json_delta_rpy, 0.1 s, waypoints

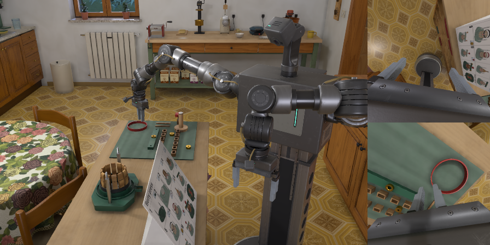R 17 -862 92, 0 0 -100, -25 -97 0, 22. L 538 108 300, 0 1 -100, 0 -100 -1, 110. Base. Camera 1357 467 932, -72 -55 -42, -60 80 -2

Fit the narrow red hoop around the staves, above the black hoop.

{"right": {"position": {"x": -9.2, "y": -6.8, "z": -27.3}, "rotation": {"roll": 0.0, "pitch": 0.0, "yaw": -0.1}}, "left": {"position": {"x": 0.5, "y": 0.0, "z": -0.4}}}
